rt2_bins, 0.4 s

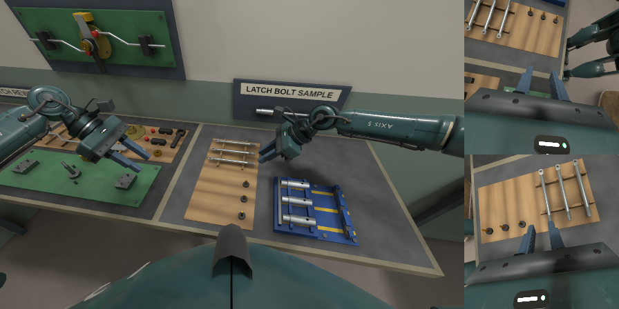R 501 -99 86, 11 63 -77, 99 -16 1, 26. L 420 240 150, -11 -66 -74, -99 17 0, 34. Base. Camera 110 0 496, 70 0 -72, 0 -100 0

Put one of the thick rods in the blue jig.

0 187 168 125 148 126 127 194 128 128 128 128 128 128 175 128 128 128
